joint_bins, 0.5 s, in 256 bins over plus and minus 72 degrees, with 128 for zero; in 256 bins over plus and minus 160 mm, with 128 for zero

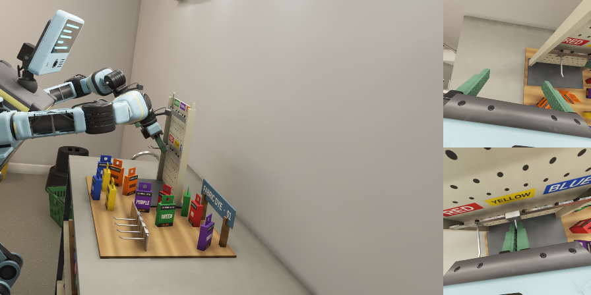R joints 135 7 -92 76 -107 77 64, 649 30 1036, 57 7 -82, 14 -99 1, 3. L joints 144 56 -88 116 -98 87 60, 543 264 1092, 56 0 -83, 1 -100 0, 110. Torso joints 366. Base. Camera 438 -1658 1420, 25 95 -19, 96 -22 17

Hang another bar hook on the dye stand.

128 128 128 126 128 127 126 0 128 128 128 128 128 128 128 255 128 128 128 128
